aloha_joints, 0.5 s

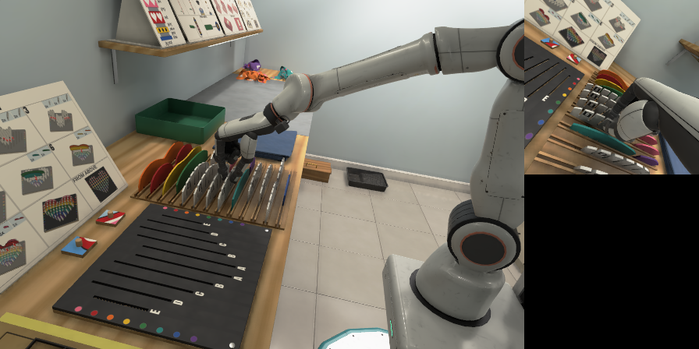R joints 15 3 115 19 27 -41, 639 -96 888, 8 0 -100, 100 -1 8, 0, tips 21 56 177, 23 79 179, 9 62 105, -14 57 94, -30 55 85. Torso joints 354. Base. Camera 407 641 1302, 17 -87 -46, -96 -25 12
[0.268, 0.054, 2.005, 0.328, 0.468, -0.722, 0.00, 0.021, 0.056, 0.177, 0.023, 0.079, 0.179, 0.009, 0.062, 0.105, -0.014, 0.057, 0.094, -0.030, 0.055, 0.085, 0.354, 0.000, 0.000, 0.000]

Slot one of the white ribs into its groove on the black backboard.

[0.269, 0.054, 2.008, 0.334, 0.465, -0.728, 0.00, 0.023, 0.072, 0.171, 0.026, 0.063, 0.172, 0.009, 0.061, 0.100, -0.014, 0.057, 0.090, -0.029, 0.056, 0.081, 0.354, 0.000, 0.000, 0.000]
